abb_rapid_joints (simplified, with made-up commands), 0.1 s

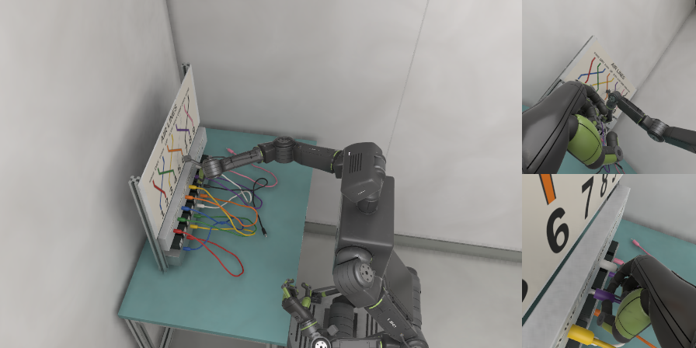R joints 76 23 -71 63 34 -97 132, 670 -256 164, 40 9 -91, -1 -99 -10, 3, tips 18 33 107, 19 56 109, 7 45 62, -10 44 55, -23 43 50. L joints -48 14 29 134 143 -62 -30, 210 181 249, 8 -99 9, -87 -11 -49, 17, tips 17 -25 106, 17 -69 108, 6 -44 75, -10 -40 66, -21 -39 59. Torso joints 454. Base. Camera 168 971 1746, 13 -63 -77, -98 -18 -2
T_ROB_R: MoveAbsJ [75.9,23.3,-71.3,62.5,34.4,-97.4,131.7], v10, fine, tool0;
T_ROB_R: g_MoveTo 2.5;
T_ROB_R: Set_thumb [18.4,33.0,106.6];
T_ROB_R: Set_index [19.0,56.1,108.8];
T_ROB_R: Set_middle [6.8,44.9,62.0];
T_ROB_R: Set_ring [-10.4,43.9,55.4];
T_ROB_R: Set_little [-22.7,42.6,50.0];
T_ROB_L: MoveAbsJ [-48.3,13.6,28.5,134.3,142.6,-62.2,-30.3], v10, fine, tool0;
T_ROB_L: g_MoveTo 16.8;
T_ROB_L: Set_thumb [16.7,-24.5,106.0];
T_ROB_L: Set_index [17.0,-69.0,107.8];
T_ROB_L: Set_middle [6.4,-43.8,74.5];
T_ROB_L: Set_ring [-9.8,-40.1,65.8];
T_ROB_L: Set_little [-21.4,-39.1,59.3];
Set_torso [454.3];
Set_base [0.0,0.0,0.0];

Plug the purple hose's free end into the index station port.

T_ROB_R: MoveAbsJ [76.0,22.8,-71.3,61.6,34.4,-97.3,131.6], v40, fine, tool0;
T_ROB_R: g_MoveTo 0.0;
T_ROB_R: Set_thumb [18.6,41.8,101.4];
T_ROB_R: Set_index [21.5,41.0,98.7];
T_ROB_R: Set_middle [6.8,44.9,62.1];
T_ROB_R: Set_ring [-10.4,44.0,55.5];
T_ROB_R: Set_little [-22.3,42.6,49.9];
T_ROB_L: g_MoveTo 17.0;
T_ROB_L: Set_thumb [16.6,-24.4,106.1];
T_ROB_L: Set_index [16.6,-69.0,107.8];
T_ROB_L: Set_middle [6.4,-43.9,74.8];
T_ROB_L: Set_little [-20.9,-39.0,58.7];
Set_base [0.0,0.1,0.0];
